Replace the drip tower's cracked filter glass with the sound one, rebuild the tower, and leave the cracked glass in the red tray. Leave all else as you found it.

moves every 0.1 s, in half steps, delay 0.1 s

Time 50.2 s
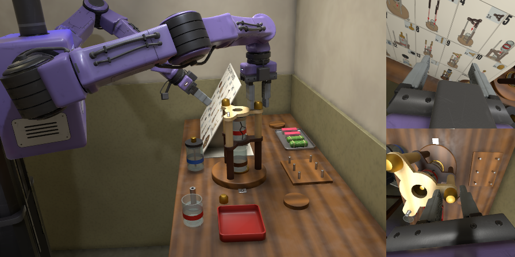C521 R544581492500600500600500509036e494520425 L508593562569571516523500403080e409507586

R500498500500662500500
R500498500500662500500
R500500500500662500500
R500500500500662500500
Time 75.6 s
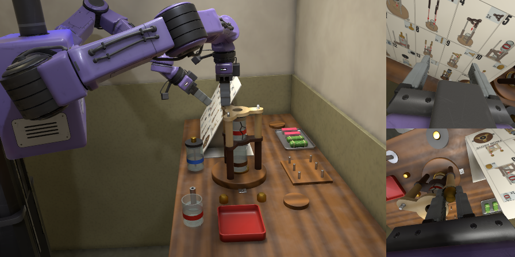C521 R521581506500600500503500600023e492516427 L508593562569571516523500403080e409507586

R500500500500384500500
hold
hold
hold
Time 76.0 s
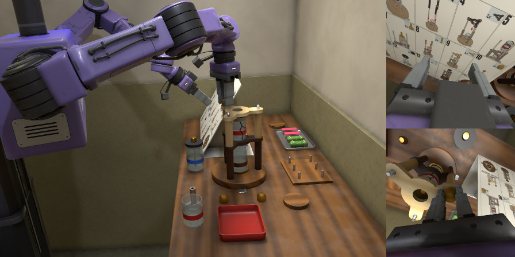C521 R521581506500600500446500584023e492516427 L508593562569571516523500403080e409507586

hold
hold
R500500500500548500513
R500500500500596500500
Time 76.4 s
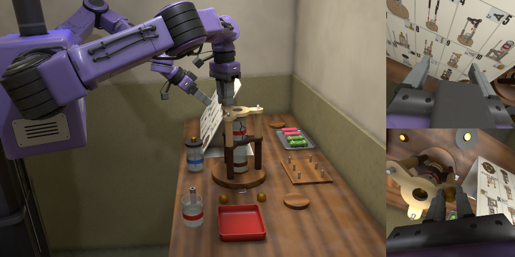C521 R521581506500600500446500584023e492516427 L508593562569571516523500403080e409507586

R500500500500636500500
R500500500500654500500
R500498500500660500500
R500498500500662500500
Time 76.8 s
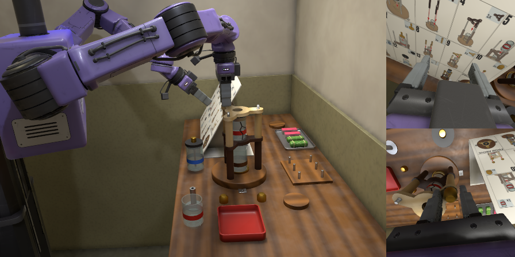C521 R521581506500600500511500599036e492516427 L508593562569571516523500403080e409507586

R500500500500662500500
R500500500500662500500
R498500499500662500500
R500500500500662500500
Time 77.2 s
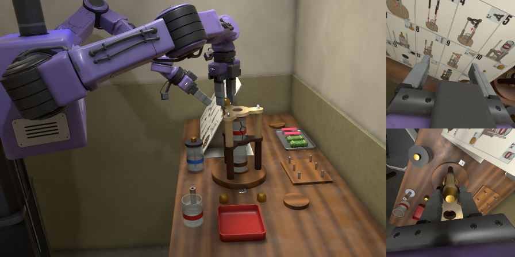C521 R521581506500600500588500547036e492517428 L508593562569571516523500403080e409507586

R500500500500662500500
R500500500500662500500
R500500500500662500500
R500500500500662500500
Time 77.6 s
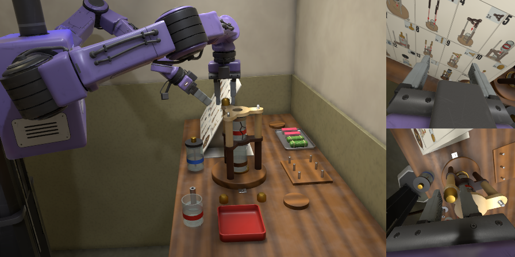C521 R521581506500600500596500473036e492518427 L508593562569571516523500403080e409507586

R498500499500662500500
R498500499500662500500
R498500499500662500500
R501500498500662500500
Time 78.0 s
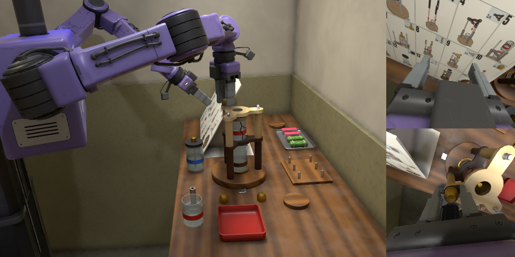C521 R521581506500600500542500409036e493519427 L508593562569571516523500403080e409507586

R500500500500662500500
R500500500500662500500
R500500500500662500500
R500500500499662502500
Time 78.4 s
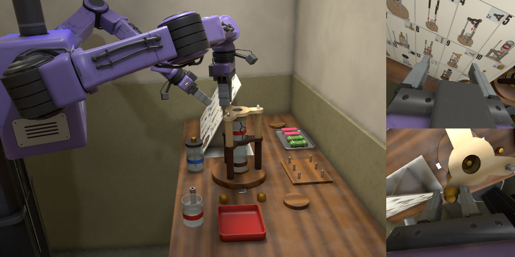C521 R521581506500600500458500409036e493520426 L508593562569571516523500403080e409507586

R500500500499662502500
R500500500499662502500
R500500500500662500500
R500500500500656500500
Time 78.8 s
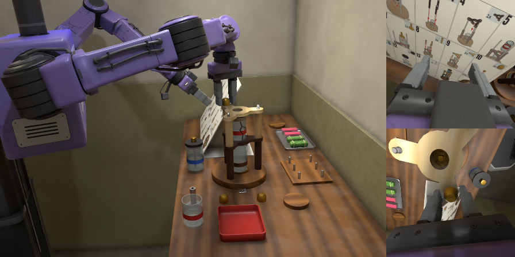C521 R521581506500600500404500473036e493522426 L508593562569571516523500403080e409507586

R498500499500616500500
R498500499500560500476
R500498500500480500500
R500498500500414500500
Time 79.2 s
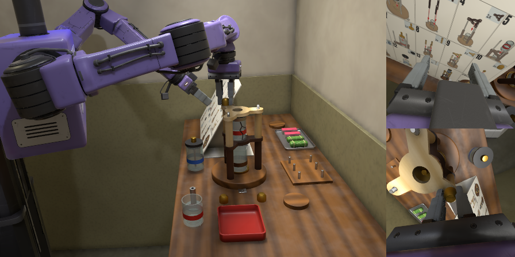C521 R521581506500600500404500530024e494524426 L508593562569571516523500403080e409507586

R500498500500370500500
R500498500500348500500
R500498500500342500500
R500498500500338500500
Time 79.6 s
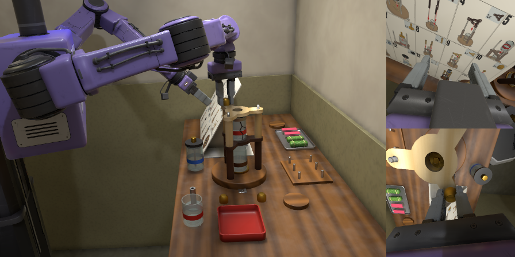C521 R521581506500600500406500466023e494522426 L508593562569571516523500403080e409507586

R500498500500338500500
R500498500500338500500
R500498500500338500500
R500498500500338500500
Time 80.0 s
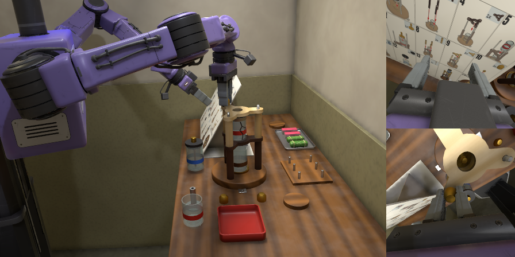C521 R521581506500600500465500406023e493521427 L508593562569571516523500403080e409507586

R500498500500338500500
R500498500500338500500
R502498501500338500500
R502498501500338500500
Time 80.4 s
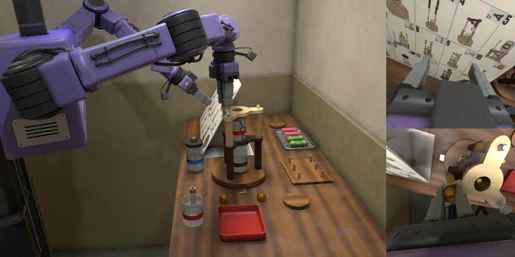C521 R521581506500600500548500413023e493519427 L508593562569571516523500403080e409507586

R502498501502338501500
R502498501502338501500
R502498501502336501500
R500498500502336501500
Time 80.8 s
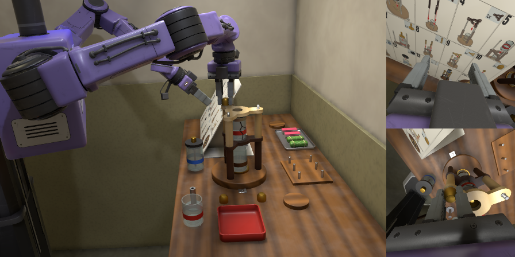C521 R521581505500600500598500480023e492518427 L508593562569571516523500403080e409507586

R499498502502336501500
R499498502502338501500
R499498502502338501500
R499498502500338500500
